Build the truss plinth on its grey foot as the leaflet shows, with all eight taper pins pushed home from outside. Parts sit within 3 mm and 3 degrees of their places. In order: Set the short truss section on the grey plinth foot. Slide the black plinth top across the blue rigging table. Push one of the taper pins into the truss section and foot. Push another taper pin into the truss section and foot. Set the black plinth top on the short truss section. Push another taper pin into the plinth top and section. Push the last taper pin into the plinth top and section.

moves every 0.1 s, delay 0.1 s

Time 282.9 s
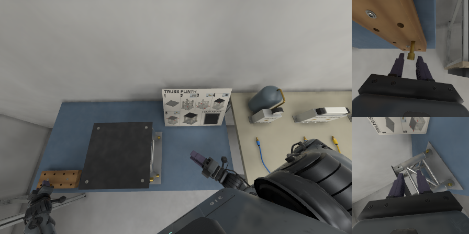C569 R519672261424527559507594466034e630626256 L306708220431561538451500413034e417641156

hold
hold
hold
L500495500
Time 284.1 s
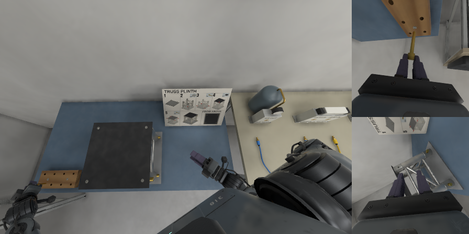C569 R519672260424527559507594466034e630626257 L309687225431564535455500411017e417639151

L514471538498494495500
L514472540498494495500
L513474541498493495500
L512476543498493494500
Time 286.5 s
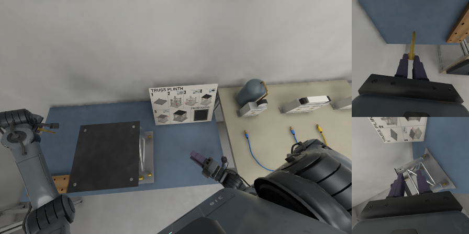C569 R519672261424527559506594466034e630626256 L325655290444582507485499401017e402624209

B447469450
B445469448
B445469448
B447470450
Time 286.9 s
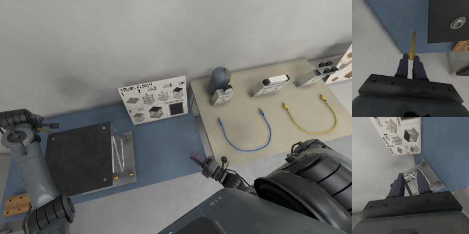C569 R520672261424527559507594466034e630626256 L325655290444582507485499401017e402624209

B451472454
B456474458
B463478465
B472483473
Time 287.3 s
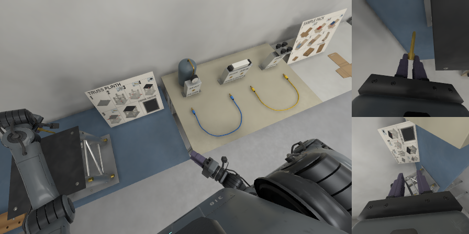C569 R520672260423527559507594466034e629626257 L325655290444582507485498401017e402624209

B481489482
B491495491
hold
hold
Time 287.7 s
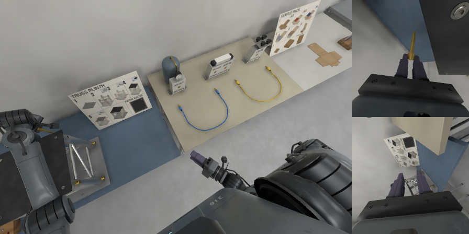C569 R520672260424527559507594466034e629626257 L326655290444582507485498401017e402624209

hold
hold
hold
hold
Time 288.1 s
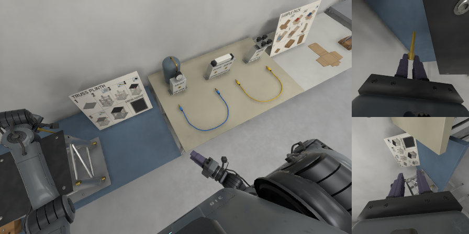C569 R519672261424527559507594466034e630626257 L325655290444582508485499401017e402624209

hold
L502499501498502501500
L504498502496504503500
L508496504493507505500
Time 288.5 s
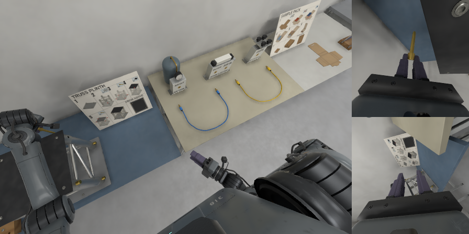C569 R519672260424527559507594466034e630626257 L326654290443582507483496402017e402624209

L512495506491509506500
L518493509490510506500
L524493511489511506500
L529492513488512507500
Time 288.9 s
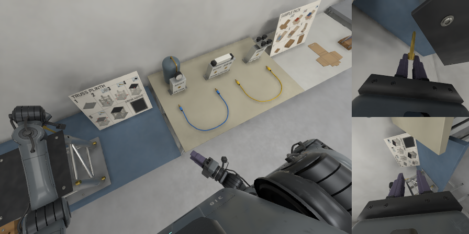C569 R519672260424527559507594466034e630626257 L333652294436577505470481407017e401623208

L531492513488512507500
L533493513489512507500
L533494514489512506500
L533496512488512506500
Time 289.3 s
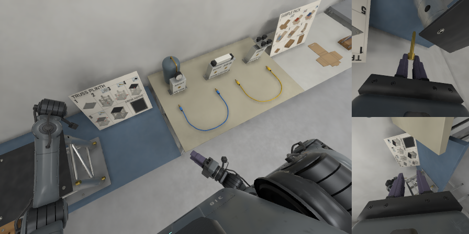C569 R519672261424527559507594466034e630626257 L347649299429570504457461419017e400622208

L532497511488512507500
L530499509489511507500
L529500507489511506500
L527502505488512506500
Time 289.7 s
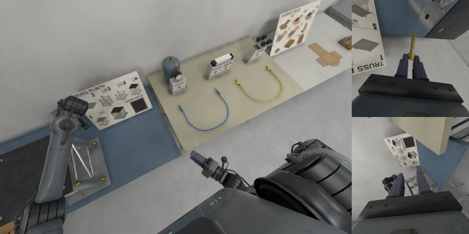C569 R519672261424527559506594466034e630626256 L361648304422563506449442437017e399620211

L524503504488512506500
L521504502488512506500
L519506500488512506500
L517507498488512506500
